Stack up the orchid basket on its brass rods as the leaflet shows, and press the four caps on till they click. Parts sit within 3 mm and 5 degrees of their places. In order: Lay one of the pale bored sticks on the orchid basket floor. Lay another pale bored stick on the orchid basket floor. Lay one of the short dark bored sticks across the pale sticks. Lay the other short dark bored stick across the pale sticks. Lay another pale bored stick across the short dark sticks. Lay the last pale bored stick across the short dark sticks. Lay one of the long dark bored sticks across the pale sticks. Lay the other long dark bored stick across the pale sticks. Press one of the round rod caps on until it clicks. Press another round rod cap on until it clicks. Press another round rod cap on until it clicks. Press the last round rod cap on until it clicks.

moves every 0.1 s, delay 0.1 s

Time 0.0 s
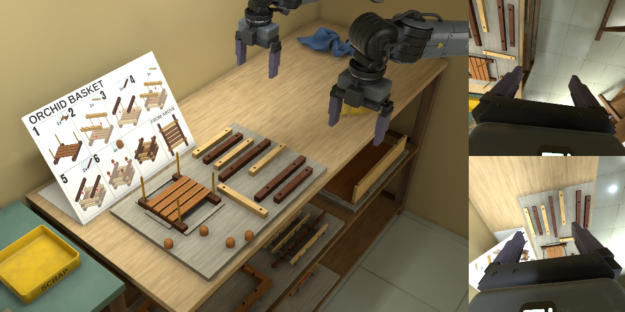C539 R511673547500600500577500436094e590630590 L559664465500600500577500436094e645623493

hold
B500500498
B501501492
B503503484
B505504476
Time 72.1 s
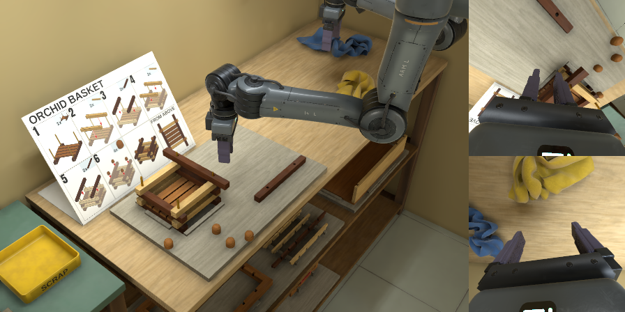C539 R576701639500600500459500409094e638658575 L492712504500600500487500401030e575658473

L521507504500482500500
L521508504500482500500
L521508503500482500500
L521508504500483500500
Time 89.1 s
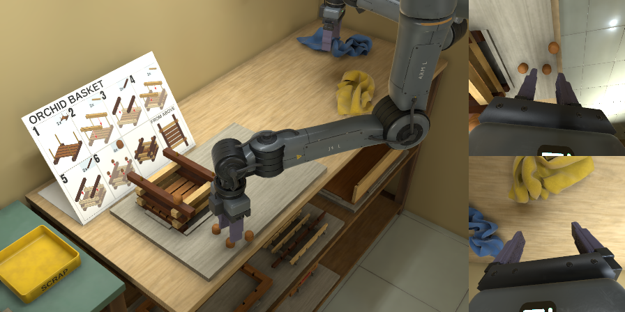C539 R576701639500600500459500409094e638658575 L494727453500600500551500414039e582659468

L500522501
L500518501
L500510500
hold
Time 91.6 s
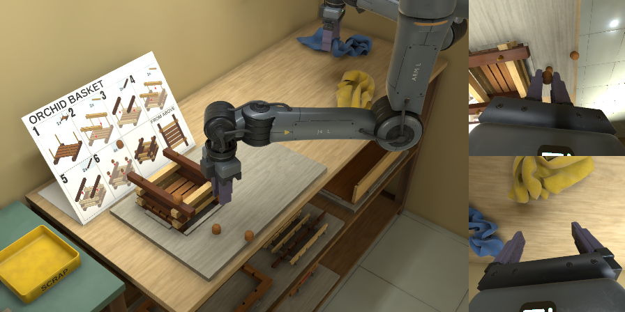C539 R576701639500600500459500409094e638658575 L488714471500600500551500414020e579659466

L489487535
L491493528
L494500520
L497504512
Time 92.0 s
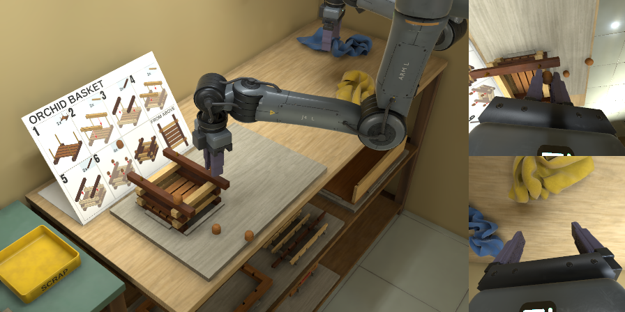C539 R576701639500600500459500409094e638658575 L483707486500600500552500414020e572658467

L499504505
hold
hold
L500500500
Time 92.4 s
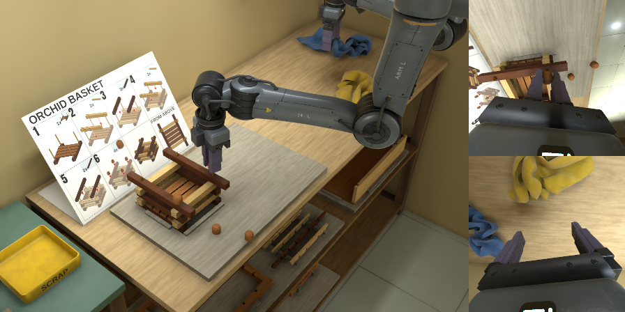C539 R576701639500600500459500409094e638658575 L483709490500600500551500414020e571658468

hold
L500504500
L500507500
L500509501
L500510501
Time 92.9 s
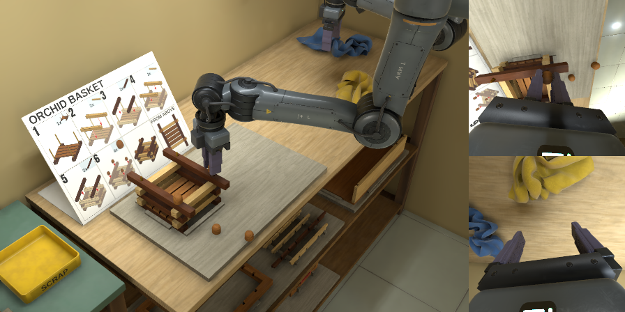C539 R576701639500600500459500409094e638658575 L483711490500600500551500414020e571658468

L500510500
L500509500
L500507500
L500508500
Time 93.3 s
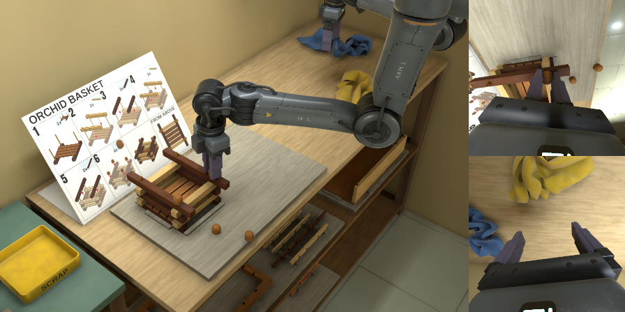C539 R576701639500600500459500409094e638658575 L483714490500600500551500414020e571658469

hold
hold
L501503500
L501500500500500500515
L500499500
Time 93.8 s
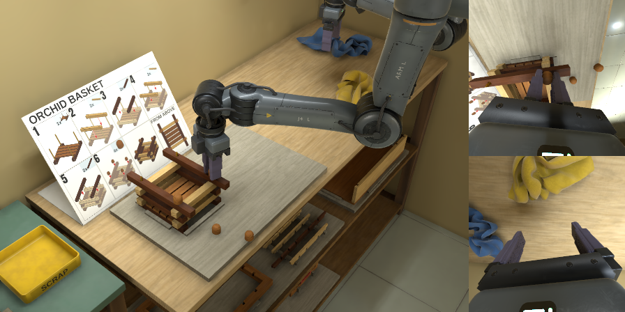C539 R576701639500600500459500409094e638658575 L483714490500600500551500414020e571658469

hold
hold
hold
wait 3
L500488500
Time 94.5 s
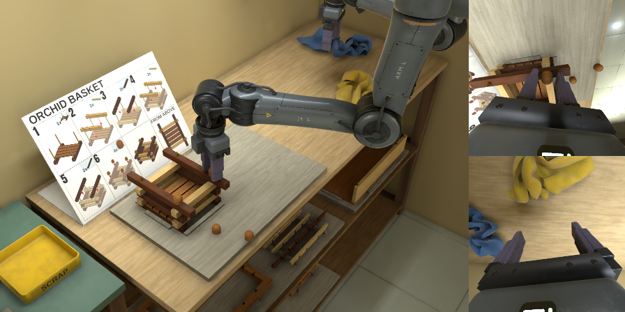C539 R576701639500600500459500409094e638658575 L483714490500600500551500414035e571658469

L500477500500500500503
L500478497
L501484492500501500500
L502491481500503500500
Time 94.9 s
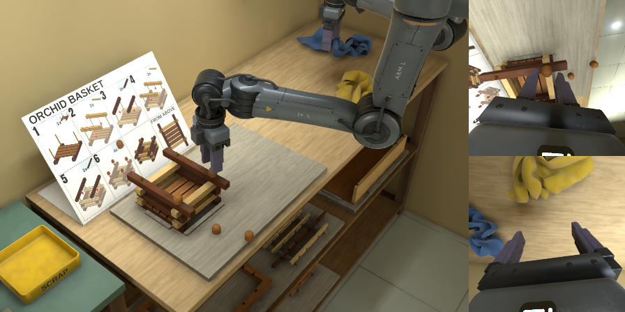C539 R576701639500600500459500409094e638658575 L483707489500600500551500414035e571658468

L503498471500504500500
L504505464500504500500
L504512463500505500500
L504519467500505500500
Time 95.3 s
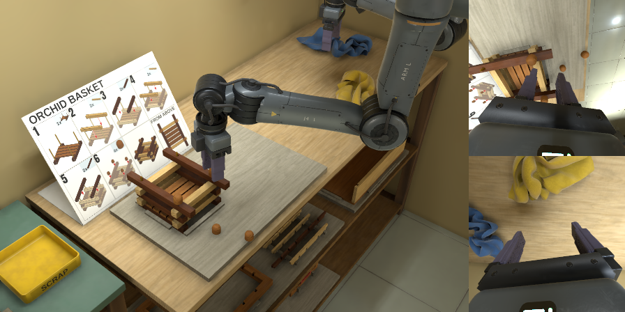C539 R576701639500600500459500409094e638658575 L484705478500600500547500412038e574659467

L503525473500505500500
L502532480499505500500
L501537487499505500500
L501532493
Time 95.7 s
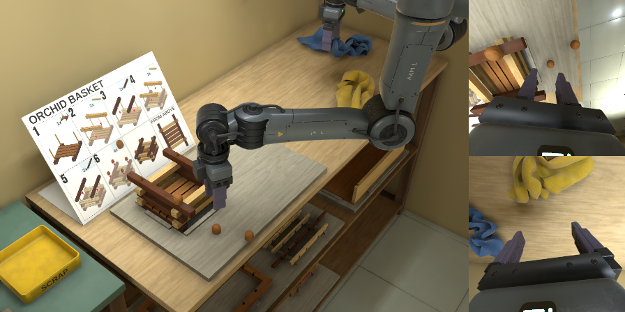C539 R576701639500600500459500409094e638658575 L485716465500600500540500408038e576659467

L500523497500502500500
L499512499
hold
L500499500500500501500
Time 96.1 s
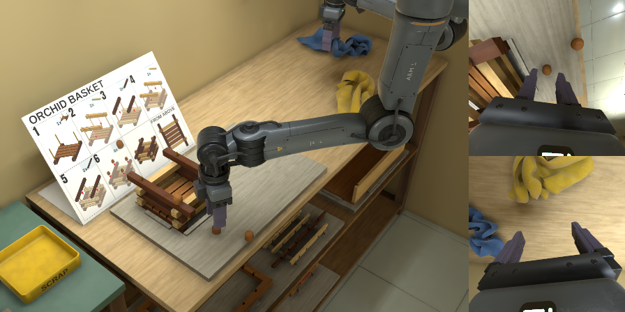C539 R576701639500600500459500409094e638658575 L485727463501600500536500407038e575659467

hold
hold
L500511500
L500521500
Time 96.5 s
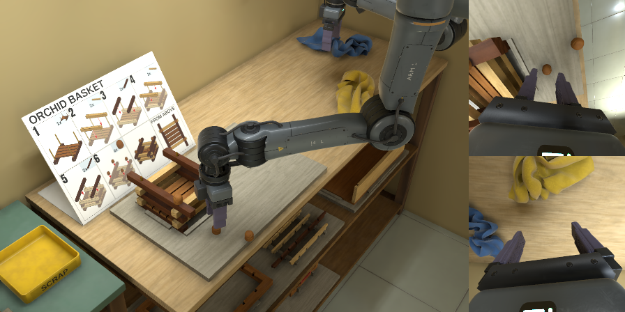C539 R576701639500600500459500409094e638658575 L485727463500600500536500407038e575659467

L500522500
L500518500
L500510500
L500503500
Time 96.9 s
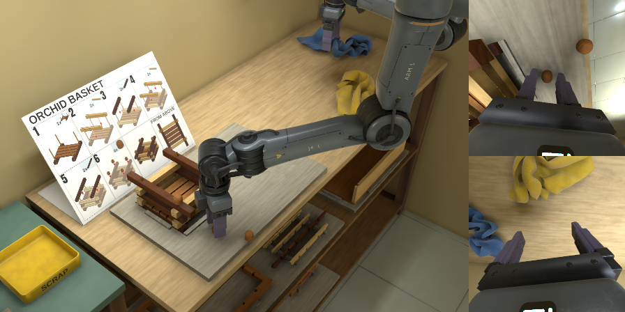C539 R576701639500600500459500409094e638658575 L485736463500600500536500407038e573659467

hold
L500500500500500500461
hold
hold
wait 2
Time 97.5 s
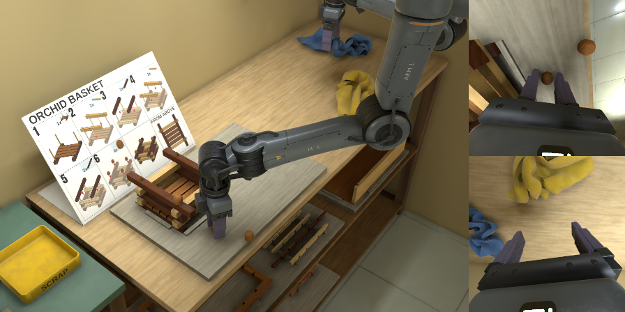C539 R576701639500600500459500409094e638658575 L485737463500600500536500407026e573658467

hold
hold
hold
L500487500
L499473501
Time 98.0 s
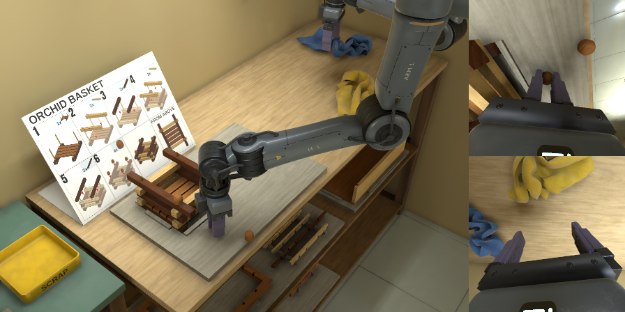C539 R576701639500600500459500409094e638658575 L485736463500600500536500407021e573658467

L497462502
L494455503
L487454506
L480456509
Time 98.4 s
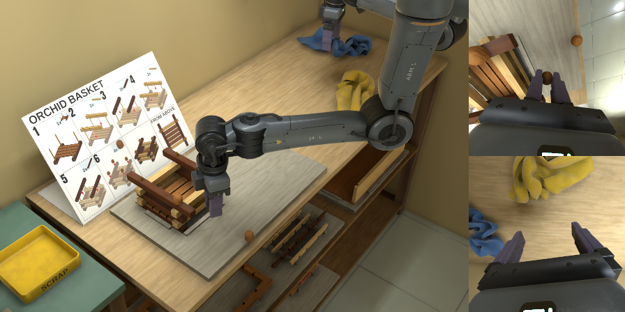C539 R576701639500600500459500409094e638658575 L483718465499600500536500407021e575659467

L472462513
L465470516
L459480519
L456490521
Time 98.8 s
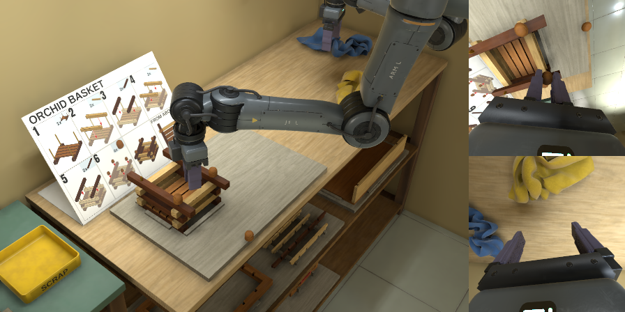C539 R576701639500600500459500409094e638658575 L470703471500600500536500407021e563657467

L456499521
L456506521
L458511520
L462513518
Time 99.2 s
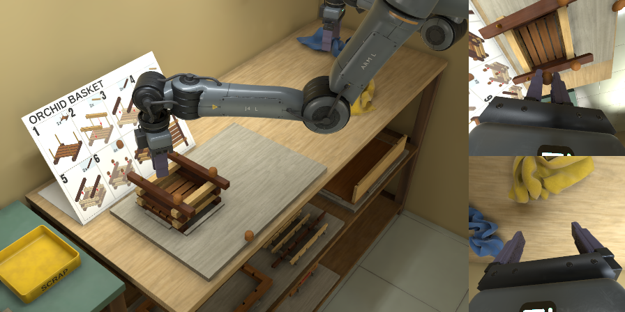C539 R576701639500600500459500409094e638658575 L450704480501600500536500407021e543650471

L472513514
L482512509
L492508504
hold
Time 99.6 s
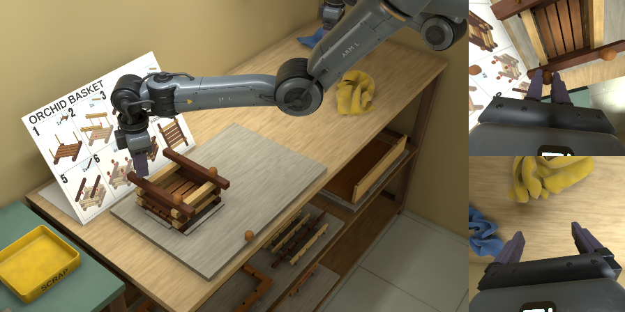C539 R576701639500600500459500409094e638658575 L440709485500600500536500407021e529642474

hold
hold
L500500500
L500502500
L500505500
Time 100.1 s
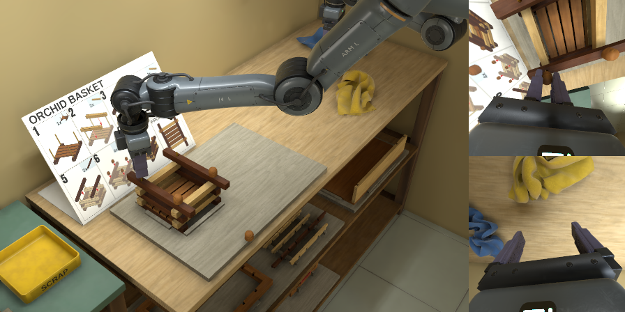C539 R576701639500600500459500409094e638658575 L439709486500600500536500407021e529642474

L500508500
L499509500
L500510500
L500509500
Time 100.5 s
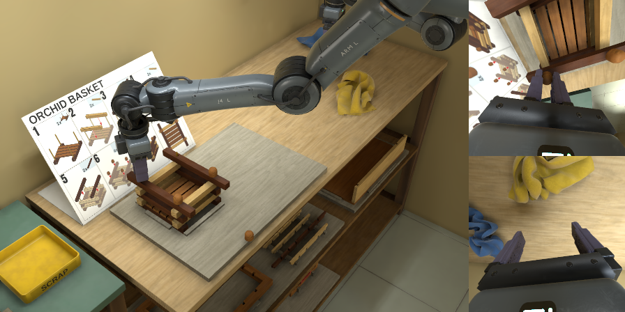C539 R576701639500600500459500409094e638658575 L439713486500600500536500407021e528641475

L500508500
L500507500
L500508500500500500500
hold
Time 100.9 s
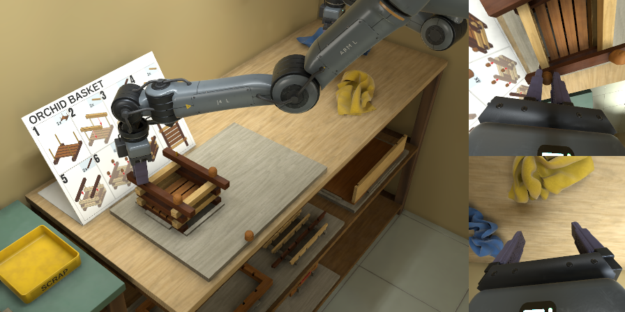C539 R576701639500600500459500409094e638658575 L439714485500600500536500407021e527640475

L501504500
L501501500
L501499500500500500515
hold
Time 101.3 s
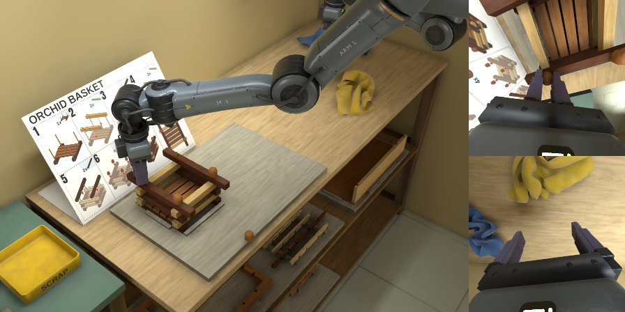C539 R576701639500600500459500409094e638658575 L439715485500600500536500407021e527641475

hold
hold
hold
hold
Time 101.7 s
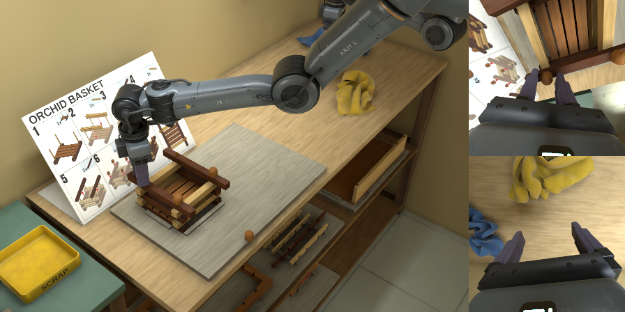C539 R576701639500600500459500409094e638658575 L439715485500600500536500407036e527641475

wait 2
L500486500
L501473500500500500503
L507471497
L517476493
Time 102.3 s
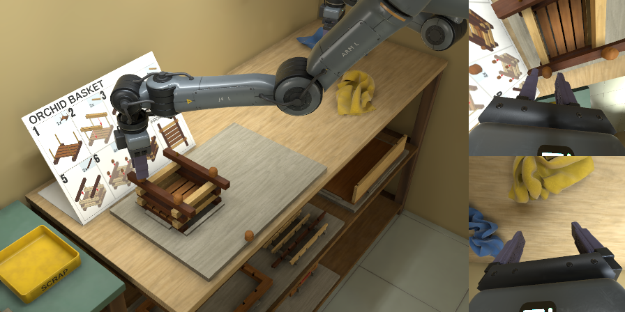C539 R576701639500600500459500409094e638658575 L440707485500600500536500407036e529642474

L531486487
L543496482
L548505480
L548511480
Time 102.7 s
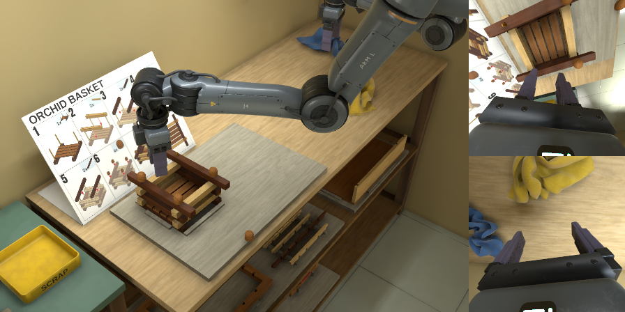C539 R576701639500600500459500409094e638658575 L454702479500600500536500407039e542650471

L547515480
L548517481
L546519481
L545521481
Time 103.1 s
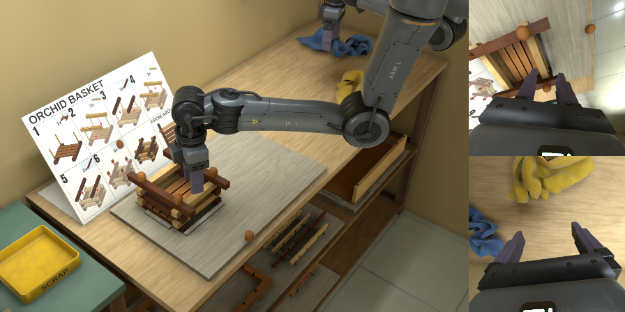C539 R576701639500600500459500409094e638658575 L475708470500600500536500407039e563657468

L544522482
L544523482
L541524483
L537525485
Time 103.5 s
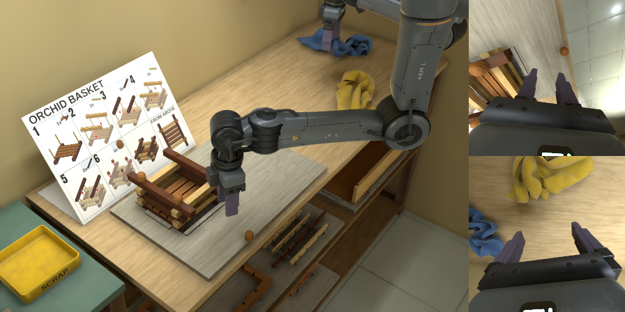C539 R576701639500600500459500409094e638658575 L495718462500600500536500407039e583659467

L526522489
L516517493
L507509497
hold
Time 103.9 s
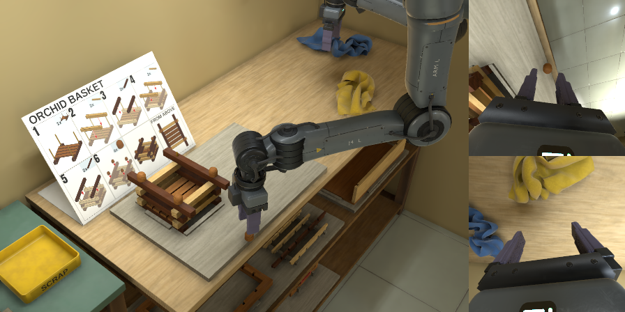C539 R576701639500600500459500409094e638658575 L505727458500600500536500407039e593658469

hold
L499500500
L499502500
L499510500
L500519500e496500495
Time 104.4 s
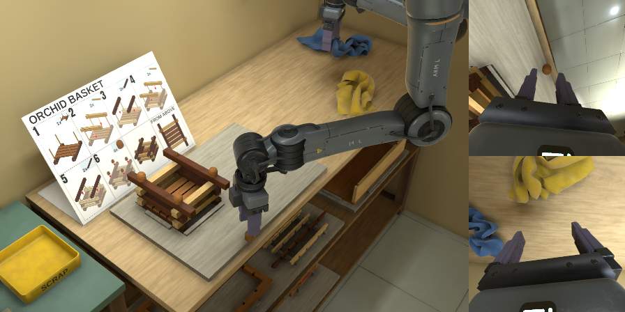C539 R576701639500600500459500409094e638658575 L505727458500600500536500407039e594657469

L500522500e496501494
L500518499e497501497
L500510501e498500500
hold
